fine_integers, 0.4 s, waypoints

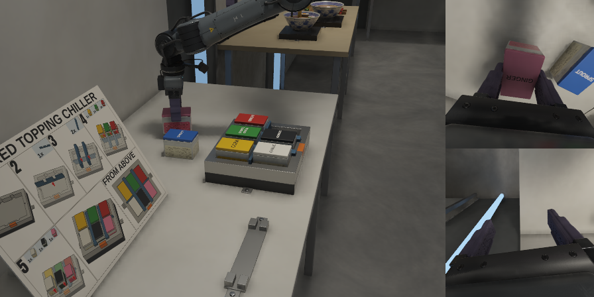R 255 -194 296, 0 0 -100, 0 100 0, 94. L 371 263 76, 0 0 -100, -18 98 0, 56. Base. Camera 58 1447 594, 13 -87 -47, -99 -14 -2
25523,-19417,29650,1,-31415,-4,9400,37129,26273,7593,2893,-31277,-20,5563,0,0,0

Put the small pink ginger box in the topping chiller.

25518,-19416,29648,-1,-31416,0,9400,32765,27246,14935,2161,-31368,-5,4568,-3,0,0
